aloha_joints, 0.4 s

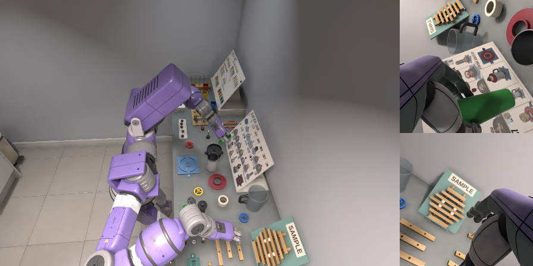R joints 110 110 -82 134 -95 74 -155, 292 -390 1193, 0 0 -100, 100 0 0, 96, tips 15 -12 123, 21 106 124, 4 106 125, -13 107 122. L joints 76 73 -78 132 53 -47 -25, 427 203 1088, 62 26 -74, -23 96 15, 36, tips 15 -20 124, 24 -71 125, 6 -72 126, -10 -43 56. Torso joints 538. Base. Camera 153 -701 2070, 9 69 -72, 99 -9 4
[1.331, 1.279, -1.354, 2.296, 0.926, -0.829, -0.435, 0.38, 0.015, -0.020, 0.124, 0.024, -0.071, 0.125, 0.006, -0.072, 0.126, -0.010, -0.043, 0.056, 1.928, 1.917, -1.434, 2.335, -1.653, 1.285, -2.701, 1.00, 0.015, -0.012, 0.123, 0.021, 0.106, 0.124, 0.004, 0.106, 0.125, -0.013, 0.107, 0.122, 0.538, 0.000, 0.000, 0.000]

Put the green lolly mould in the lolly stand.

[1.331, 1.279, -1.354, 2.296, 0.927, -0.828, -0.436, 0.23, 0.016, -0.035, 0.121, 0.023, -0.064, 0.123, 0.006, -0.063, 0.123, -0.010, -0.043, 0.056, 1.928, 1.916, -1.434, 2.335, -1.653, 1.286, -2.701, 1.00, 0.015, -0.012, 0.123, 0.021, 0.106, 0.124, 0.004, 0.106, 0.125, -0.013, 0.107, 0.122, 0.538, -0.013, 0.055, 0.000]
